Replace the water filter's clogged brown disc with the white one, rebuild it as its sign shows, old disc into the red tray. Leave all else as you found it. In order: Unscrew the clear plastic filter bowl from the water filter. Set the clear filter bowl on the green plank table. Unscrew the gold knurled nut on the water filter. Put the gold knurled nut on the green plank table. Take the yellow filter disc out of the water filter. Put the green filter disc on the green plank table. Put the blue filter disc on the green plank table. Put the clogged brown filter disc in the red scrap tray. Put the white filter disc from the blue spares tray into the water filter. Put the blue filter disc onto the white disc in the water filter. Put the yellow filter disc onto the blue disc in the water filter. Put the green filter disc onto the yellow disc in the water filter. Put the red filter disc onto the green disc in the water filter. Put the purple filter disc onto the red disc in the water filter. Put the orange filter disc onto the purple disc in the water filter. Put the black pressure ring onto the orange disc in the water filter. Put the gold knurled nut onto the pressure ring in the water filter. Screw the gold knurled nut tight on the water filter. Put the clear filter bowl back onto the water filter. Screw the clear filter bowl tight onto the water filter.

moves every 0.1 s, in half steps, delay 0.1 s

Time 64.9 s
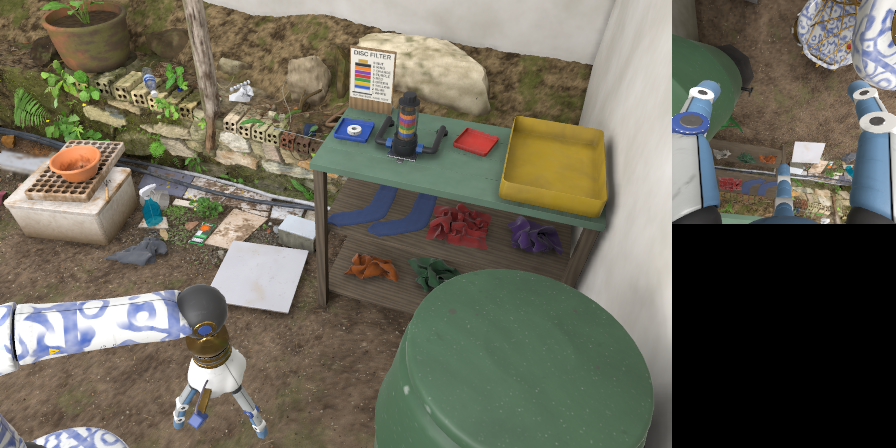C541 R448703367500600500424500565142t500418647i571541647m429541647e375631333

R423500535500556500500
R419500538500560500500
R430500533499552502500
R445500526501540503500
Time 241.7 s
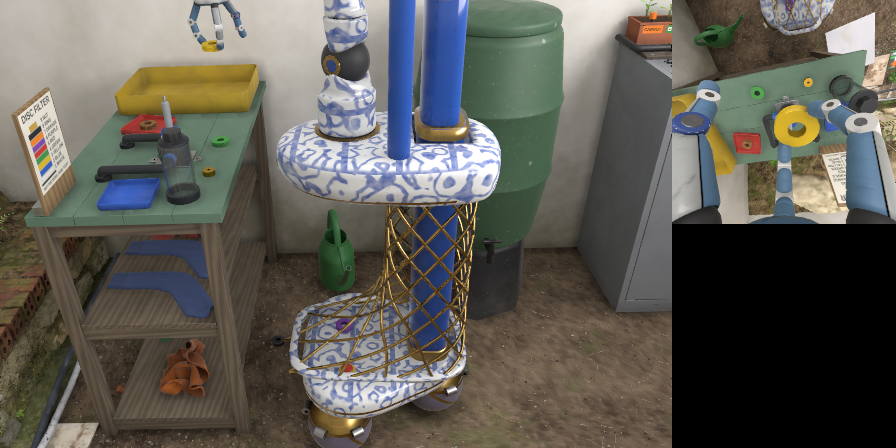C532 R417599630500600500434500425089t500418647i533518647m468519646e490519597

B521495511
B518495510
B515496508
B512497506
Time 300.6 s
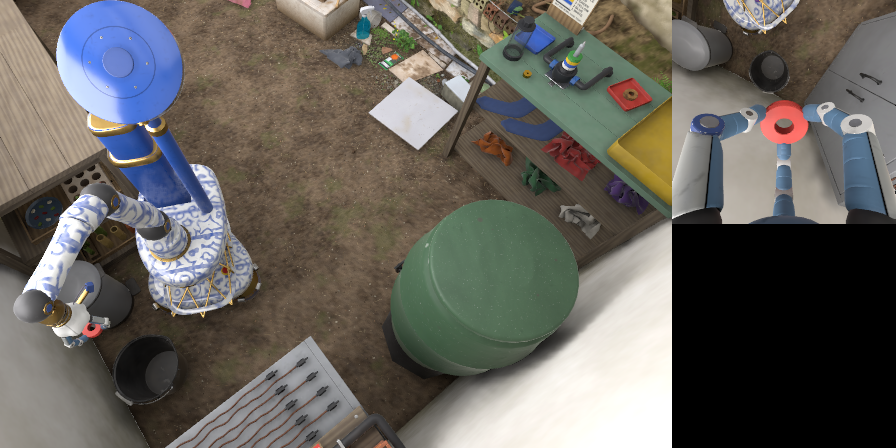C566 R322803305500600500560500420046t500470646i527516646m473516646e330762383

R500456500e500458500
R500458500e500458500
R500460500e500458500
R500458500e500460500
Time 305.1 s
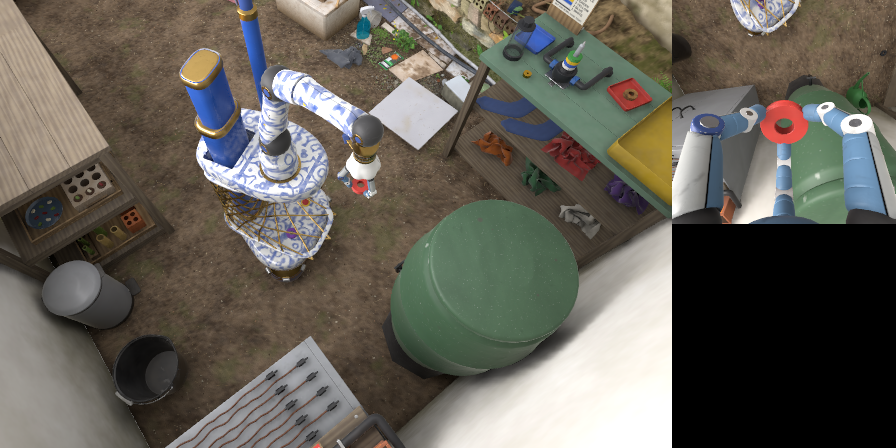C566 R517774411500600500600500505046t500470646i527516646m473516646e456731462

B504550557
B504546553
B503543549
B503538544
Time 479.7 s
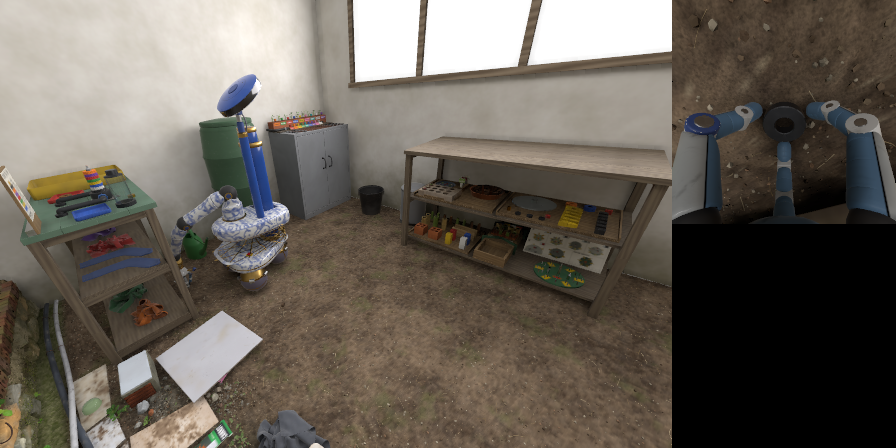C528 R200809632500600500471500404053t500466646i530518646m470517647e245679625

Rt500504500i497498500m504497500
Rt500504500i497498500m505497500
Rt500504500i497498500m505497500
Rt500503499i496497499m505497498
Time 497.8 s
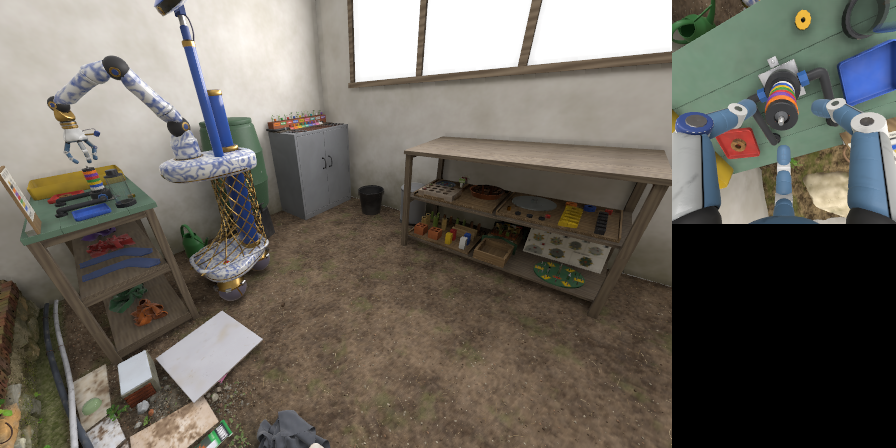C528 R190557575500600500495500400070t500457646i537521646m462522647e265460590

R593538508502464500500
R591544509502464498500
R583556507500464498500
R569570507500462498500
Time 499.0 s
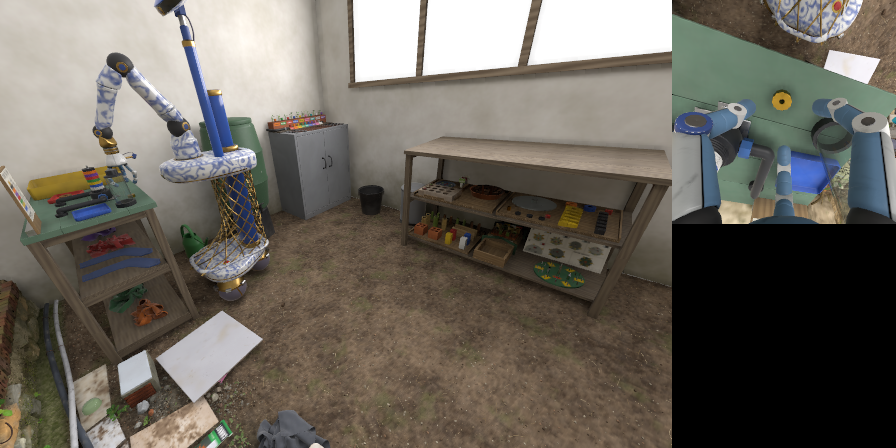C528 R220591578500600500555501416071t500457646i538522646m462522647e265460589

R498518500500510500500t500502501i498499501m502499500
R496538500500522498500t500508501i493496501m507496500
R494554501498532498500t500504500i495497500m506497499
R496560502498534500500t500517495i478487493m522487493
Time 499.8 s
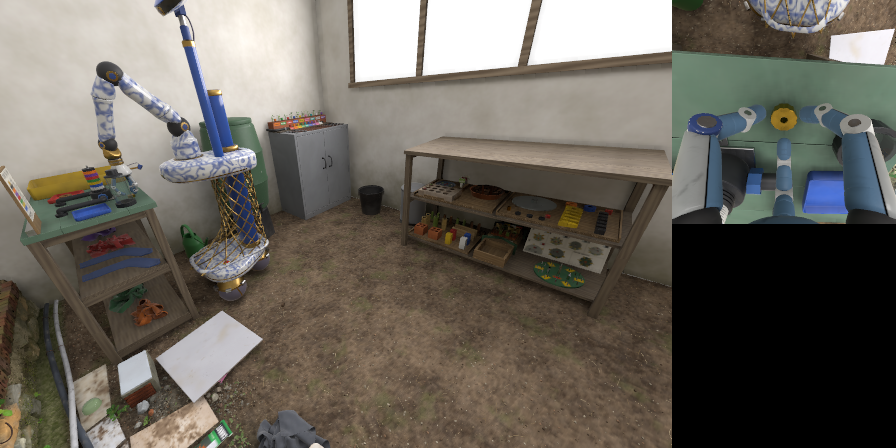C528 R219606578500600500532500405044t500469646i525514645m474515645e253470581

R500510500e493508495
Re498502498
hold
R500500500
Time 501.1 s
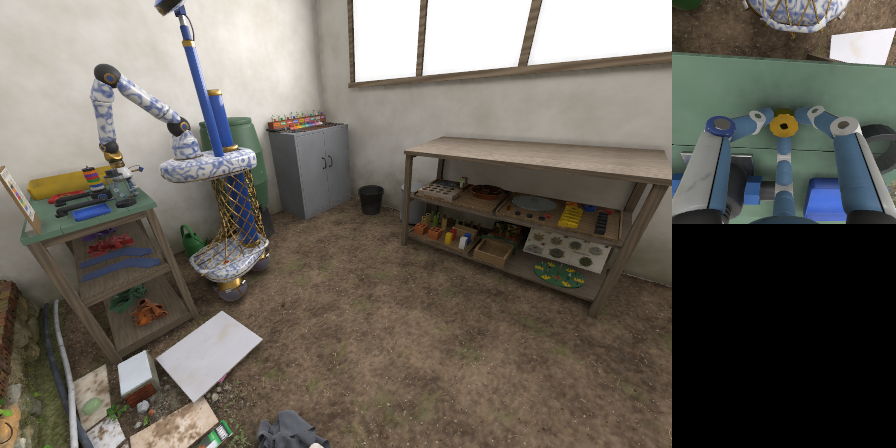C528 R219608578500600500532500405028t500478646i519511646m480511646e252471580

Rt500518491i478488487m522487487
R500486500500496500500m521488488
R500462500500490500500
R500436502500472500500
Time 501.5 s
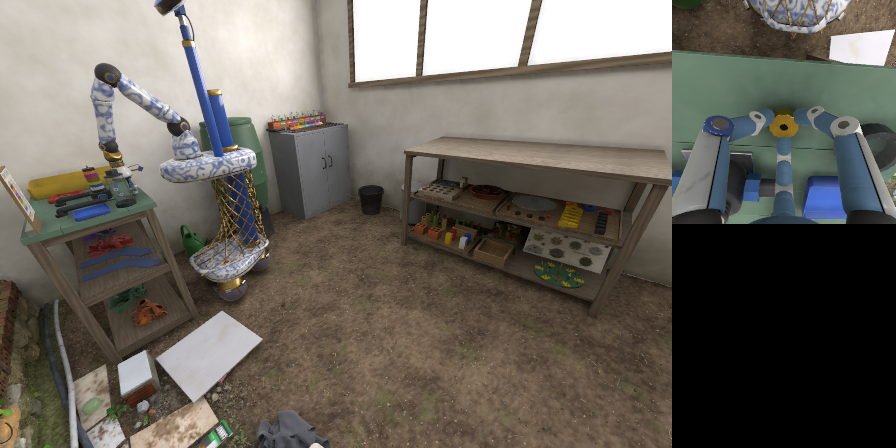C528 R219605578500600500535500406026t500479645i518510646m481511646e255469582

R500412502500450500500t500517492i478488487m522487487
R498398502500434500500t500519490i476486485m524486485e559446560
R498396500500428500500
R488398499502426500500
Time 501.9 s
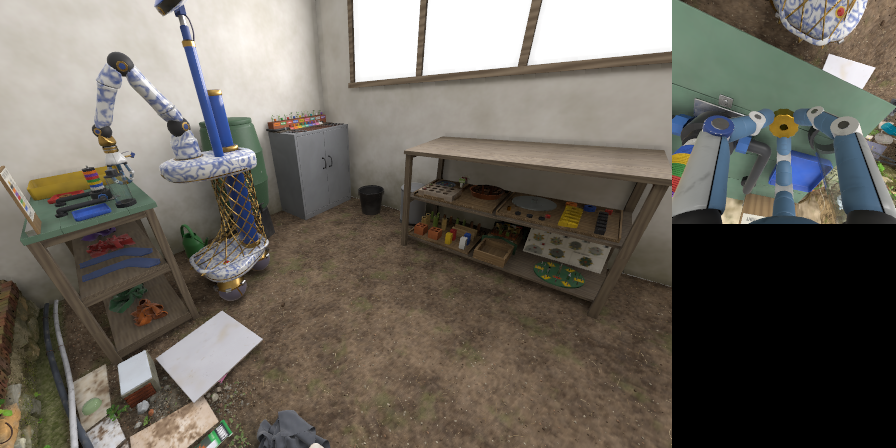C528 R219584578500600499572499431026t500479645i518510646m481511645e266457595

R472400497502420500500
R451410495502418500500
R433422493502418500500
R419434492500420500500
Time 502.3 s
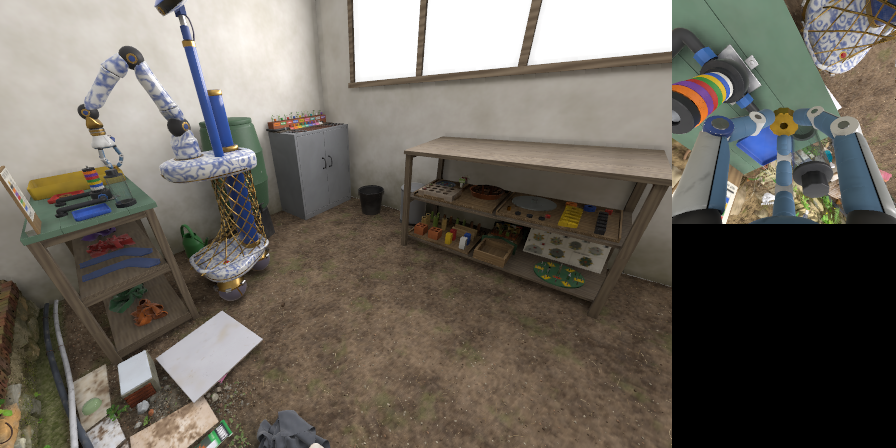C528 R209564577500600500599500485001t500490640i507503640m492504640e268453606

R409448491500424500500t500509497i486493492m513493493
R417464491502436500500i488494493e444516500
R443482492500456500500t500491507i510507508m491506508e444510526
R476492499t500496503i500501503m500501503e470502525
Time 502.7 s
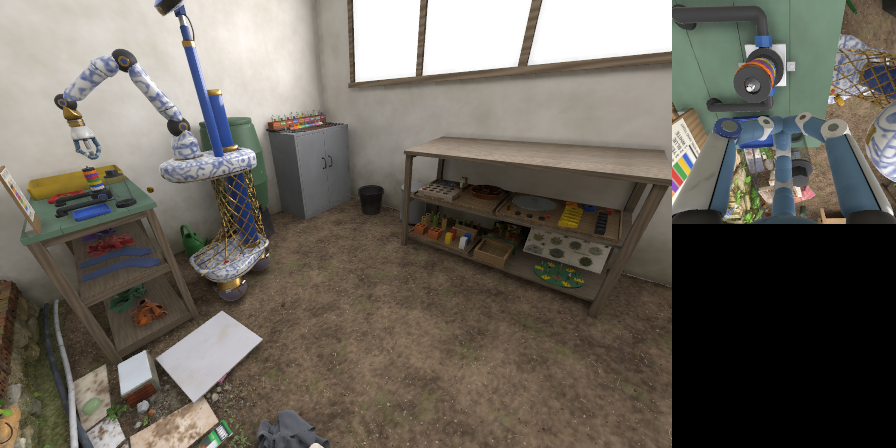C528 R193556575501600501595499531000t500491642i506503641m493503641e257455607

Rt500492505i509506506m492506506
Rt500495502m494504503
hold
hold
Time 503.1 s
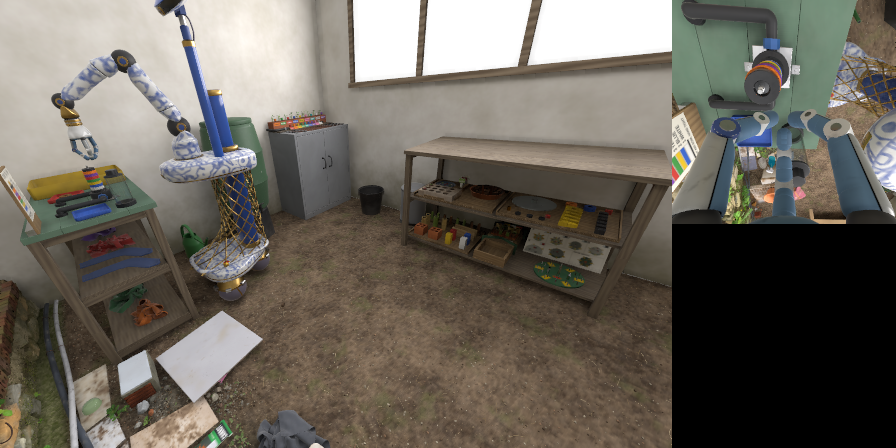C528 R192556575500600500595500532017t500483646i514508646m486508646e257455608

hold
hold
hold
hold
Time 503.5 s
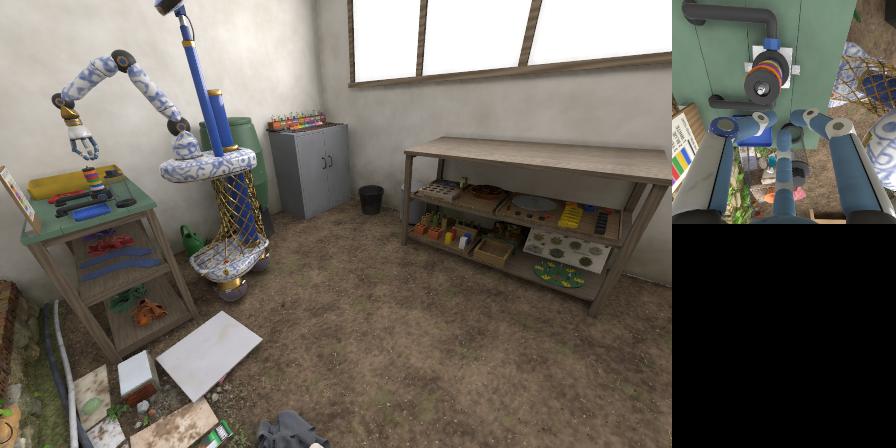C528 R193556575500600500595500532019t500482646i515508647m485509647e257455608

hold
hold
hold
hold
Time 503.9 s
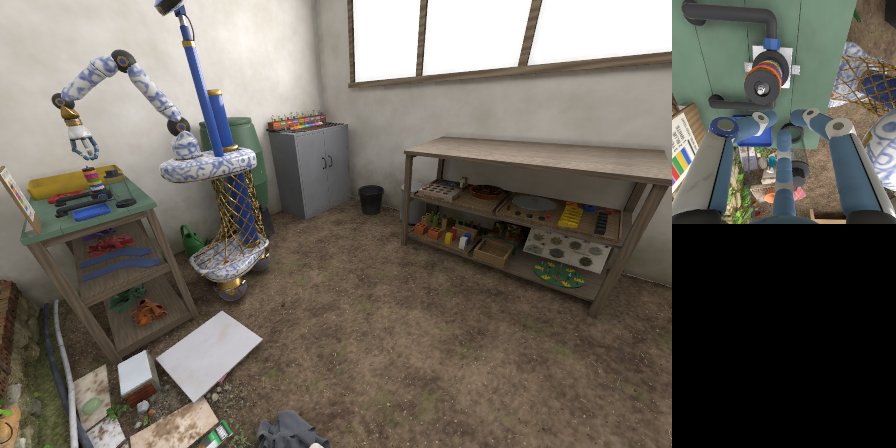C528 R193556575500600500595500532019t500482646i515508647m485509647e257455608

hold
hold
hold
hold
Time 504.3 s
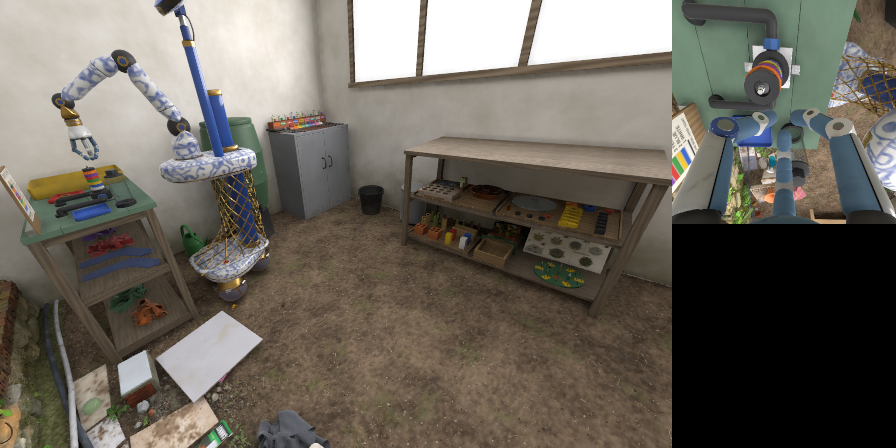C528 R193556575500600500595500532019t500482646i515508647m485509647e257455608

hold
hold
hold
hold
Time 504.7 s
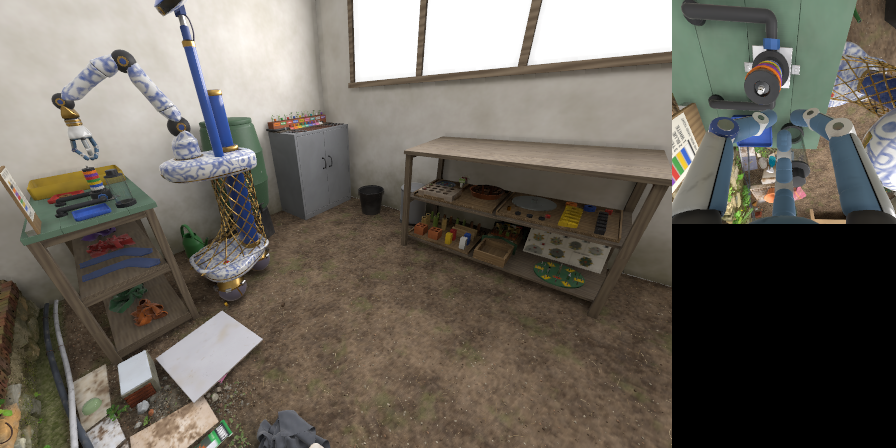C528 R193556575500600500595500532019t500482646i515508647m485509647e257455608

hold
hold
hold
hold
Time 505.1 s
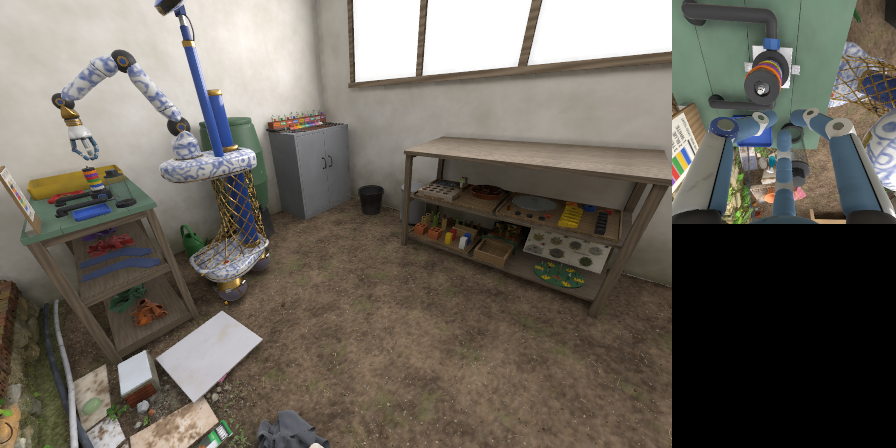C528 R193556575500600500595500532019t500482646i515508647m485509647e257455608

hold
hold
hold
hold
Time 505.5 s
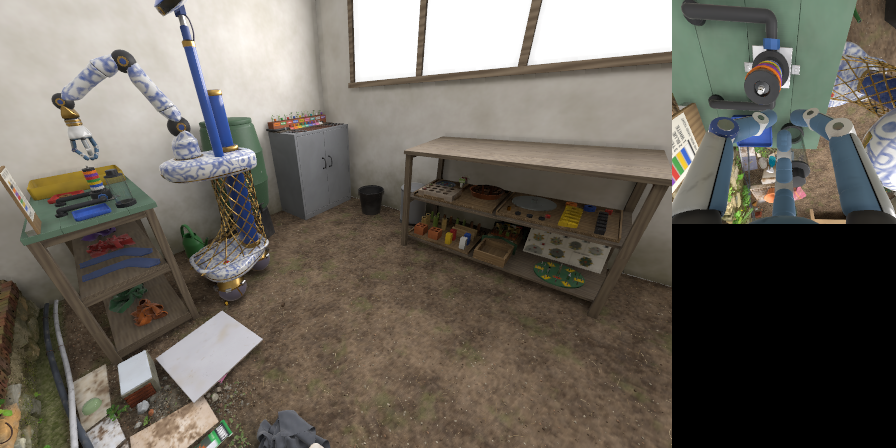C528 R193556575500600500595500532019t500482646i515508647m485509647e257455608

R482492520t500496500i504503500m496502500e486500520
R466486542t500490500i509505500m491505500e476500539
R463490568500502500500t500485500i513508500m487508500e475498553
R475496585500506500500t500483500i516509500m484509500e484494562
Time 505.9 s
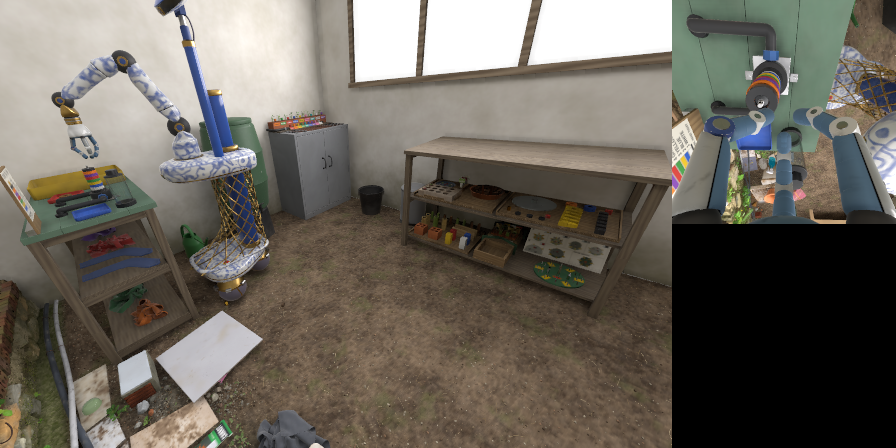C528 R187554583500600500595500532035t500474647i521512647m478513646e253455615

R496508599500512500500t500482500i517510500m483510500e501490566
R514520611500516500500t500485500i515508500m486508500e513490565
R522526616500518500500t500490500e519490564
R522526616500518500500m495503500e519494564
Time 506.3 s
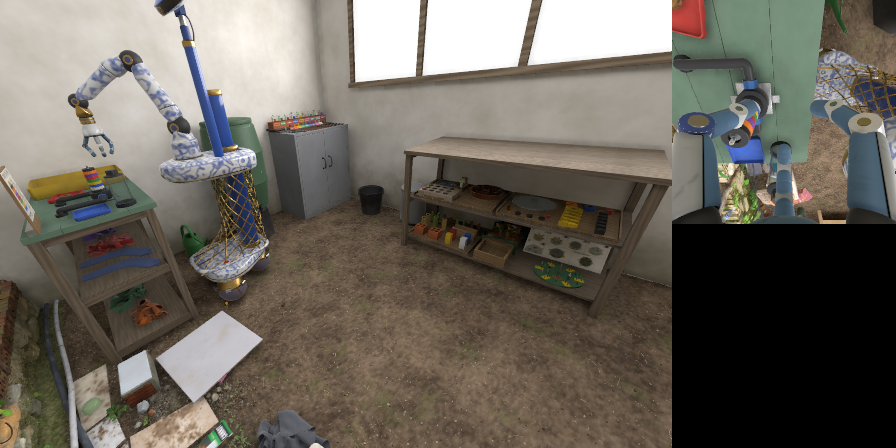C528 R188558606500600499598500521073t500455647i539522647m462522647e254453629

R522526616502516500500e517498565
R524526616502516500500e517500565
R524526618500518500500e515502567
R522526616500518500500e515508569
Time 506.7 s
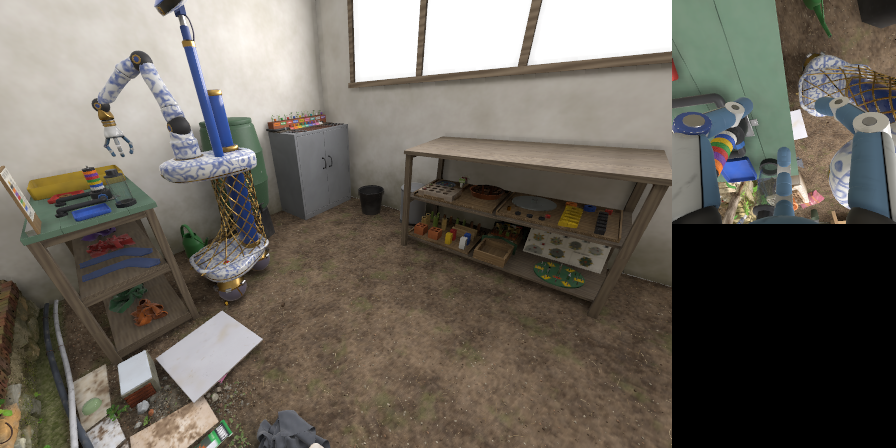C528 R193563631500600499600500509077t500453647i541523647m460523647e258453643

R522526616502518500500e515512569
R524526614502518500500e517514565
R520522594500514500500e514514555
R515516571500510500500e510512541
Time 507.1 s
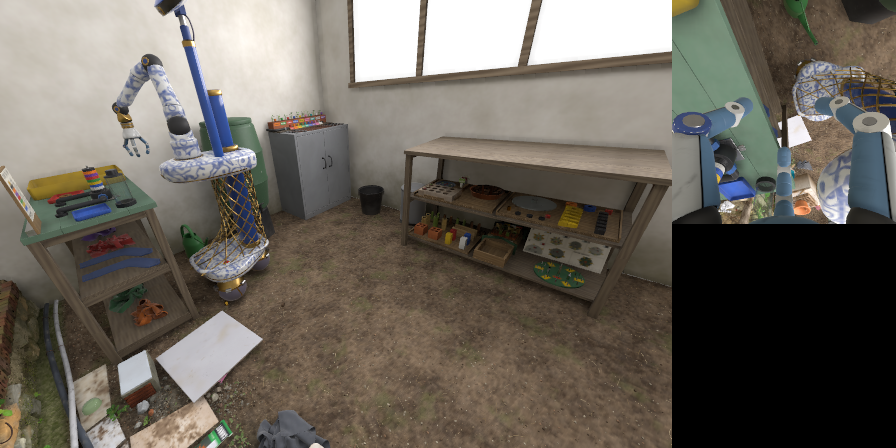C528 R198569654500600499600500497077t500453647i541523647m460523647e262455657

R508508539502506500500e506506521
hold
hold
hold
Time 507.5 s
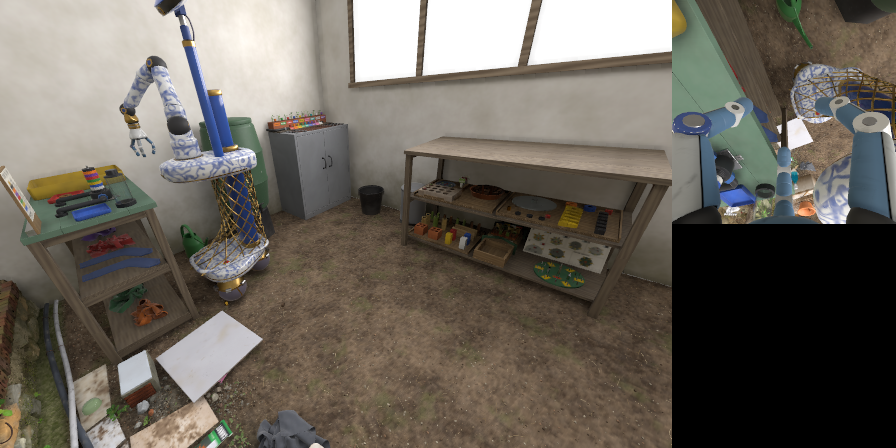C528 R199570659500600500600500495077t500453647i541523647m460523647e263456660

R500500500500534500500e500502504
R500498500500568500500
R500498500500584500500
R500500498500590500500
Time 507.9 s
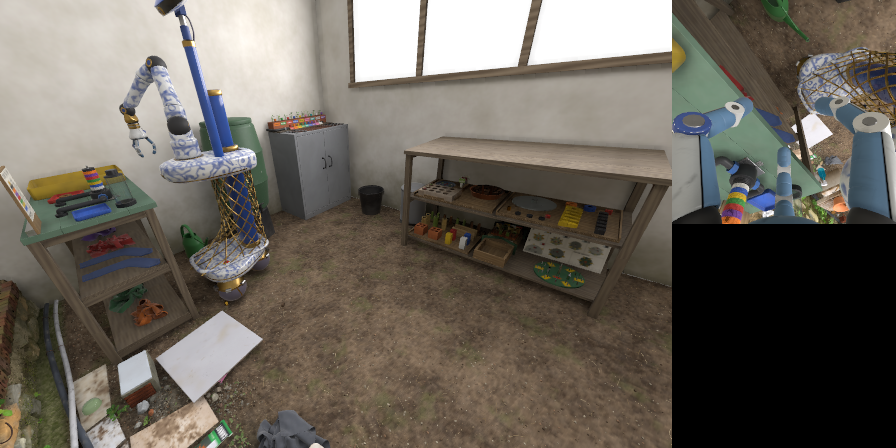C528 R199570659500600500589500455077t500453647i541523647m460523647e262456658

R500500498500592500500
R500498500500590500500
R500498500500586500500
R500500500500576500500
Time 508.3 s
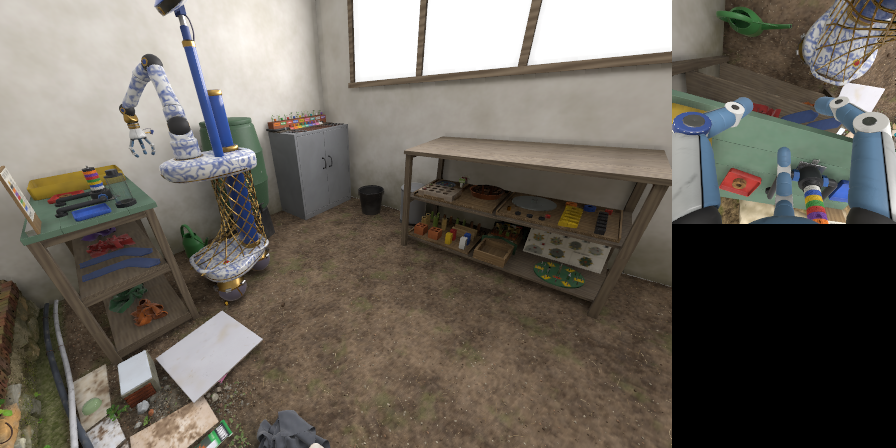C528 R199570659500600499541500409077t500453647i541523647m460523647e261454653

R500500500502546500500
R500500500502516500500
R500500500500502500500
hold
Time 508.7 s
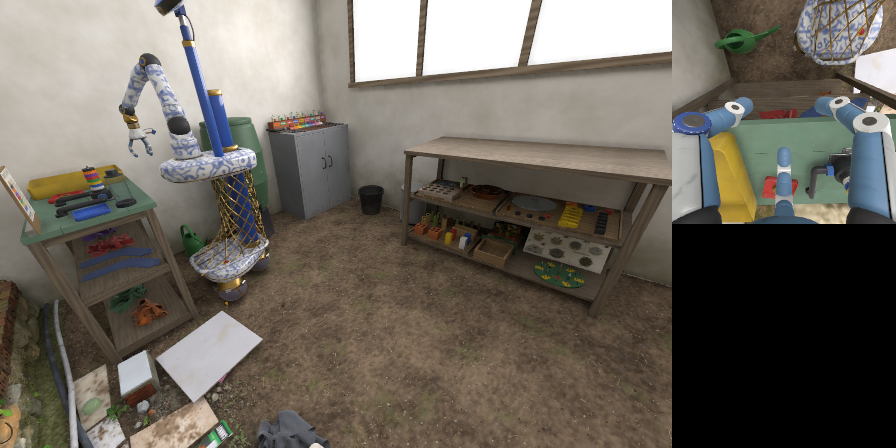C528 R199570659500600500521500402077t500453647i541523647m460523647e260454652

R500502500500506500500
R502510504500538500500
R505522508500574502500
R507528511500596502500
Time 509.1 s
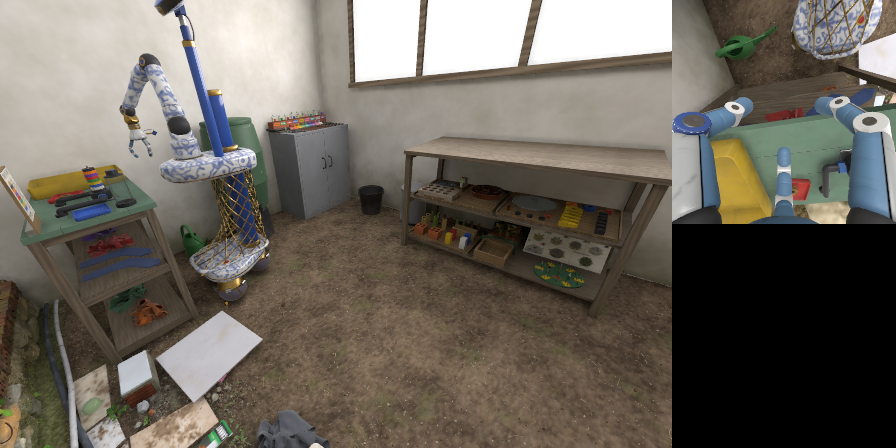C528 R199572660500600500493500400077t500453647i541523647m460523647e259454652

R507530511500606500500
R505532514500610500500
R505532514500610500500
R507532511500610502500
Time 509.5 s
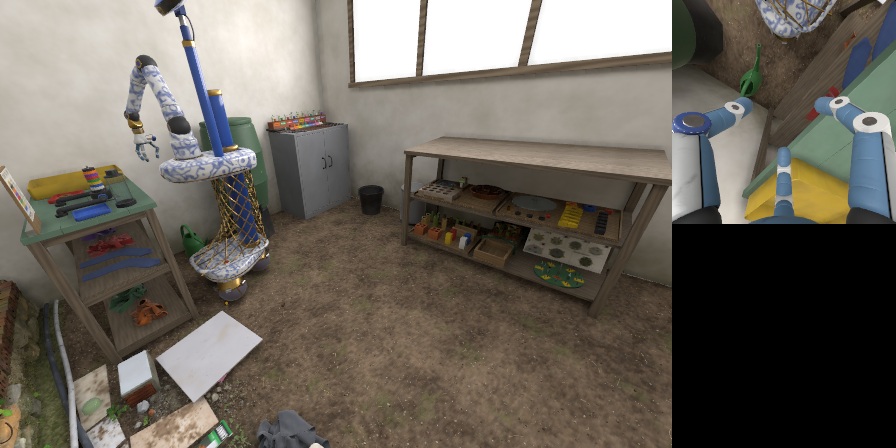C528 R201580663500600500422500437077t500453647i541523647m460523647e254456651

R507532511500610502500
R507532511500610500500
R507532513500610500500
R507532511502610500500e474512497
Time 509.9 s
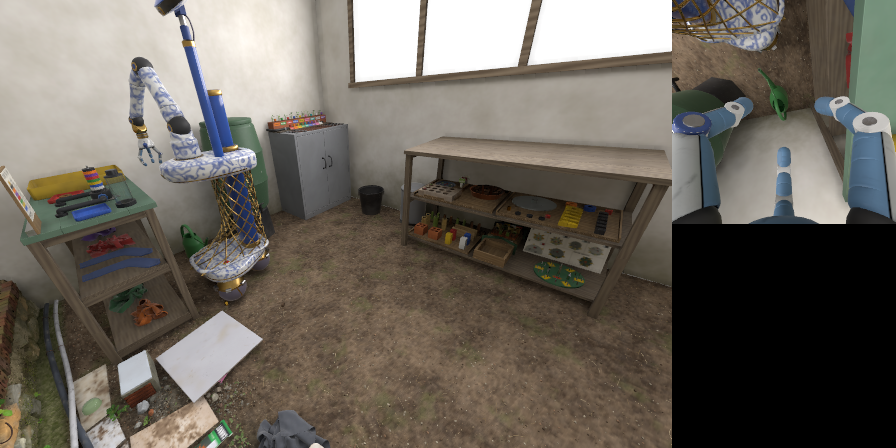C528 R202587666500600499401500515077t500453647i541523647m460523647e248458650

R507532511502610500500
R505532512500610502500
R505532512500610502500
R505528512500602500500
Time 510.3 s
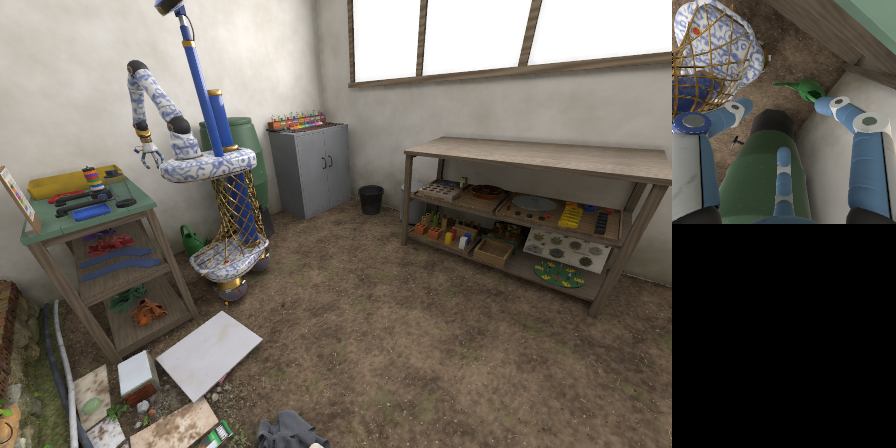C528 R204594668500600500445500583077t500453647i541523647m460523647e241462649

R505524510500588500500
R505514506500552500500
R502504502502518500500
hold
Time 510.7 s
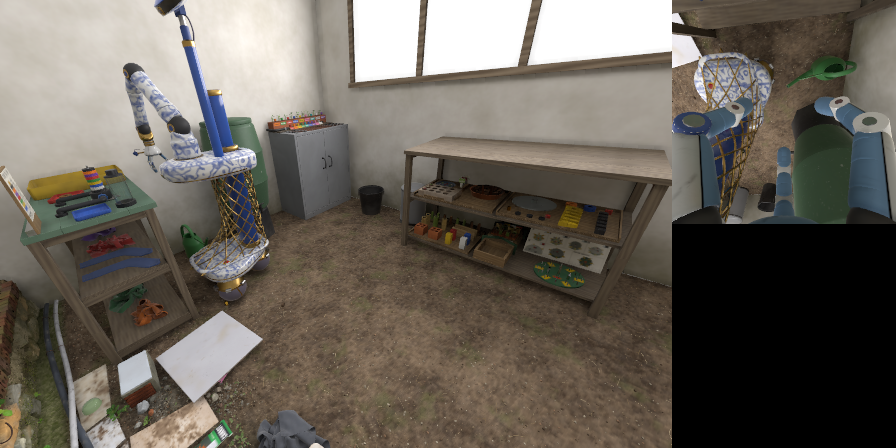C528 R204597670500600500485500599077t500453647i541523647m460523647e237464647

hold
R500524498500468500500
R500548496500436500500
R498568496498412500500
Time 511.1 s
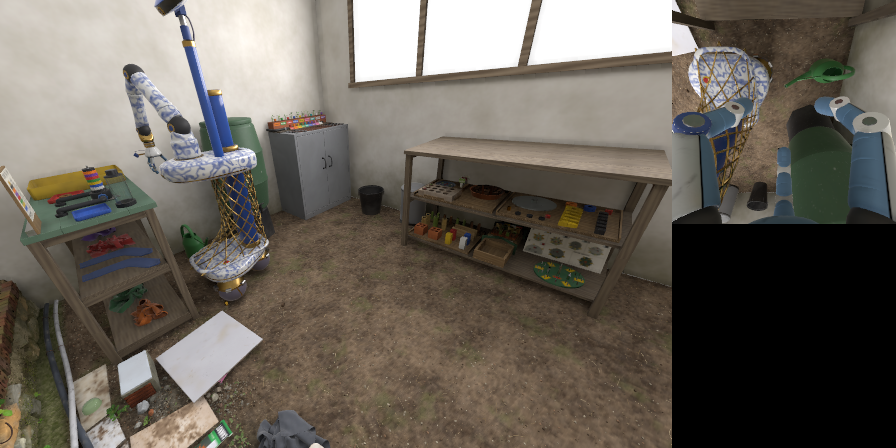C528 R204603669501600500462500593077t500453647i541523647m460523647e235467650

R497578494498396500500
R497584494500388500500
R499584492500388500500
R499584492500388502500
